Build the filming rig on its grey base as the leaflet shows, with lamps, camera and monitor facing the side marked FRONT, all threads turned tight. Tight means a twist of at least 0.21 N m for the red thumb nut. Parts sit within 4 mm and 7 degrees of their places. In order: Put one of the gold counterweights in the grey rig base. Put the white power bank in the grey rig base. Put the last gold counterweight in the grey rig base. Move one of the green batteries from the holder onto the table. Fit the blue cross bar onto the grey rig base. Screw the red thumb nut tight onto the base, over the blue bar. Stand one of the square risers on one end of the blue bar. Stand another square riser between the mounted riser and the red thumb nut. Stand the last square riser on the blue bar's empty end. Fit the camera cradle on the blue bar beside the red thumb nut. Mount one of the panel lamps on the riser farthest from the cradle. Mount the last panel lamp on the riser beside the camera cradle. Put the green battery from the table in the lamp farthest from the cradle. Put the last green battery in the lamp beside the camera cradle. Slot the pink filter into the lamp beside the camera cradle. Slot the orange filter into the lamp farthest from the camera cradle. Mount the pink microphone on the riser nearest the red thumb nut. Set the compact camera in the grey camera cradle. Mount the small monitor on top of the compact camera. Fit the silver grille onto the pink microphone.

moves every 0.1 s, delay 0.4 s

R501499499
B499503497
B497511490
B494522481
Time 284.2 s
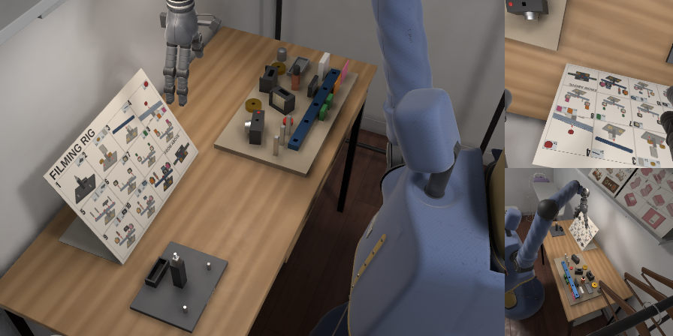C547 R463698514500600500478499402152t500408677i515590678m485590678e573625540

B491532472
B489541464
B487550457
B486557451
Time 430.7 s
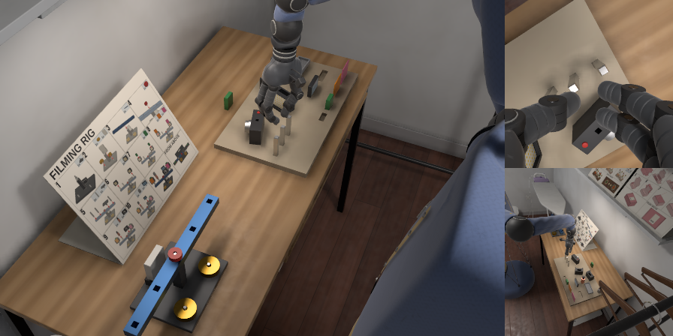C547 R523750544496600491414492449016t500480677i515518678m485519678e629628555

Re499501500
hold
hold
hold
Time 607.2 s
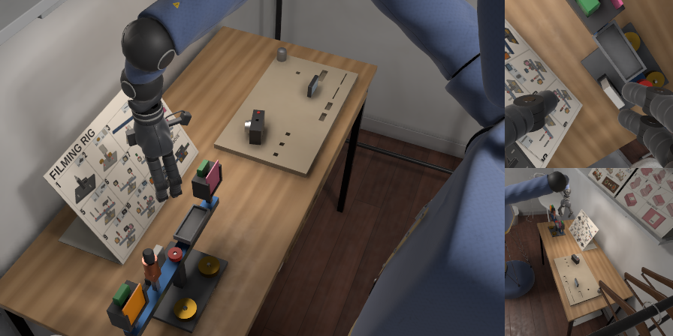C547 R451721454501600498533498406064t500456677i515543678m485543678e537603515

R503507527501518500500e512491505
R504507526501519500500e512498508
R506507526501519500500
R507508527501518500500
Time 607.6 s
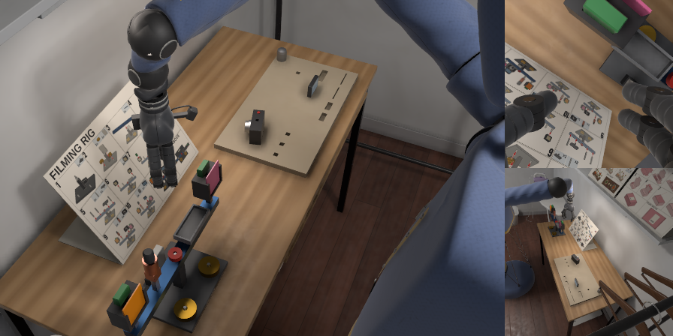C547 R452725467500600497506497400064t500456677i515543678m485543678e542606521

R509508528501518500500
R510508526501518500500
R512507524500518500500
R513508524500518500500e517510515
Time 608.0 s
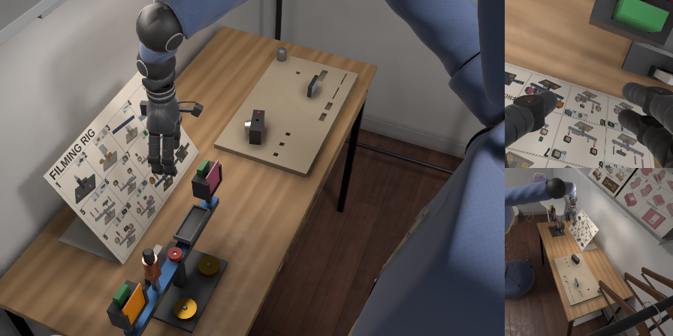C547 R454728479500600498477498403064t500456677i515543678m485543678e548607526

R514508524501518500500
R515507523501519500500
R516507522501519500500
R517507522500518500500
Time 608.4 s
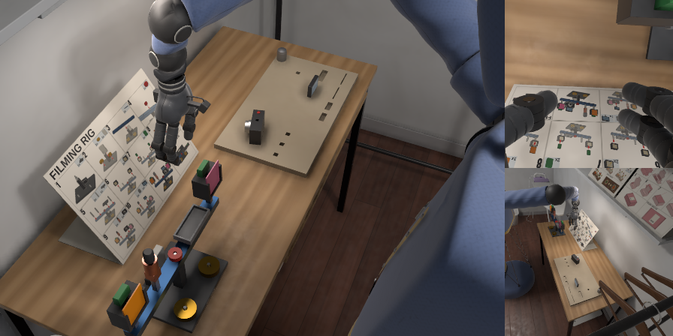C547 R459733491499600498451498413064t500456677i515543678m485543678e555612533

R518507521500518500500e519510512
R518507521501518500500
R518506521501518500500
R518507521500518499500
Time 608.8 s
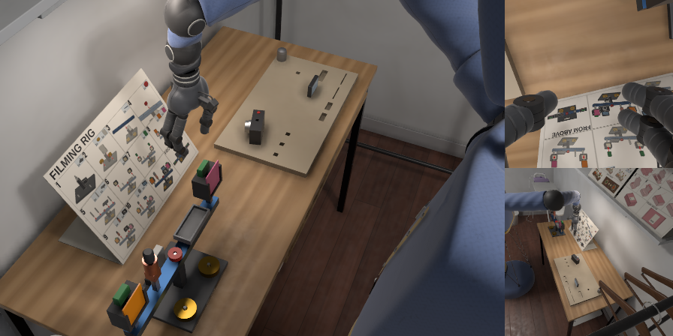C547 R465736501499600499431499428064t500456677i515543678m485543678e564617539

R518507522500519499500
R518508522500519500500e521509510
R518508521501518500500
R518507521501518500500
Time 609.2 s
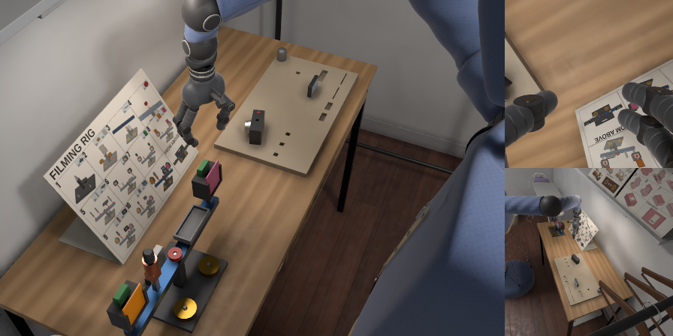C547 R473739511499600500413499450064t500456677i515543678m485543678e573621544

R519508523500518500500
R521508527500518500500
R526510532500517499500e526511509
R529513534500516499500e529511509
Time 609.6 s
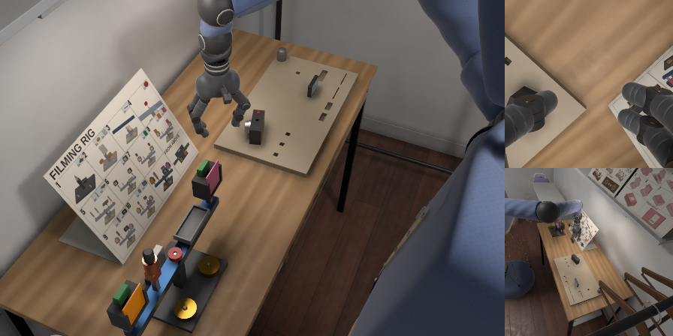C547 R482744522499600500402499480064t500456677i515543678m485543678e583624548

R529515535501512500500e531513509
R527516533501507500500e529514508
R519514523501504500500e519511505
R511510513
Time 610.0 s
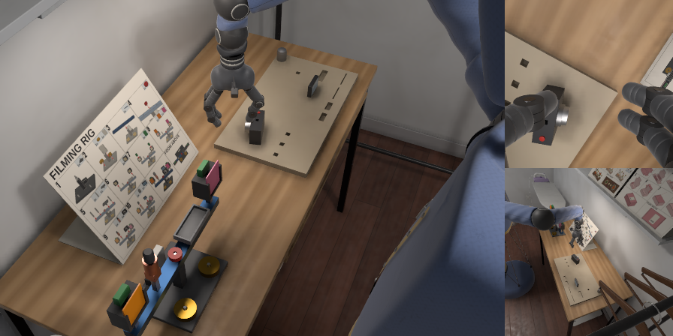C547 R492748535500600499400500504064t500456677i515543678m485543678e595629552

R504504504
hold
hold
hold
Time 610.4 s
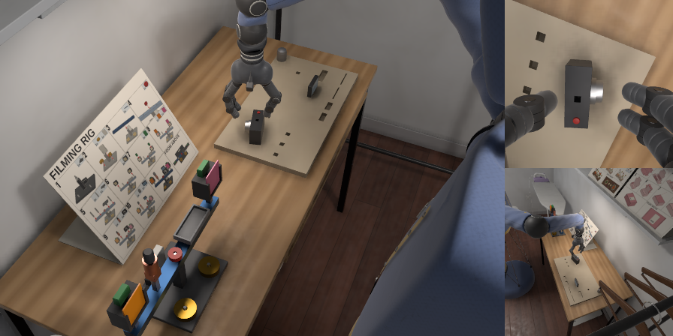C547 R502756548500600500401500514064t500456677i515543678m485543678e604633555

hold
hold
hold
R500498498
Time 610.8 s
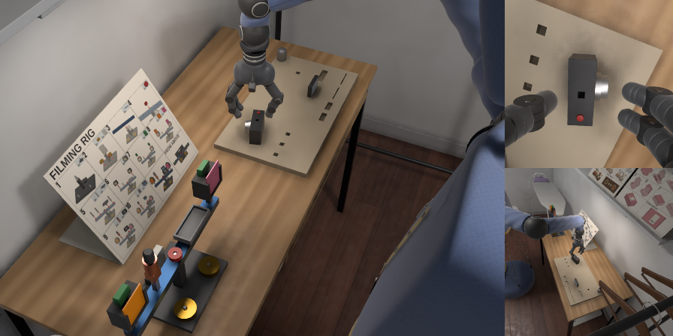C547 R502756548500600500401500514064t500456677i515543678m485543678e604633555

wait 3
R500502498
R500506498
R500514499500499500500
R500520499
R500523498
